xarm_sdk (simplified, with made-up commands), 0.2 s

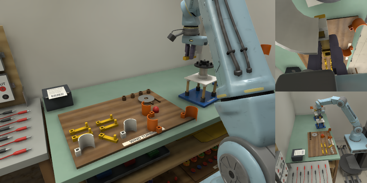R 541 -277 224, 0 1 -100, -99 -11 0, 13. Base. Camera -38 291 417, 80 -43 -42, -48 -87 -3
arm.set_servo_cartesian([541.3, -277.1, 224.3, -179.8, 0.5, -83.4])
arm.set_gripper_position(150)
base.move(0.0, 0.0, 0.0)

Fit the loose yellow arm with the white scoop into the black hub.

arm.set_servo_cartesian([536.7, -336.2, 245.3, -179.3, 0.0, -82.4])
arm.set_gripper_position(84)
base.move(0.1, -0.2, 0.0)
